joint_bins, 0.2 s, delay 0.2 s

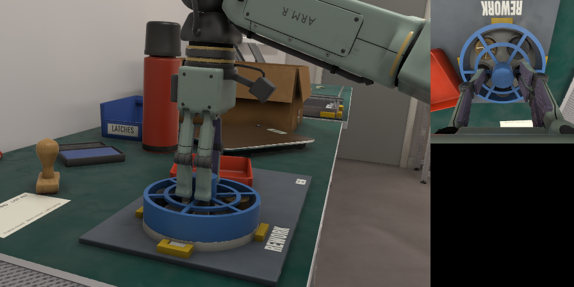R joints -94 105 72 91 74 107 165, 578 371 75, 0 0 -100, -24 97 0, 60. Torso joints 518. Camera 285 819 247, 51 -83 -23, -84 -54 6

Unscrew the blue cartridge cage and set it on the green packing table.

128 128 128 128 128 128 128 40 128
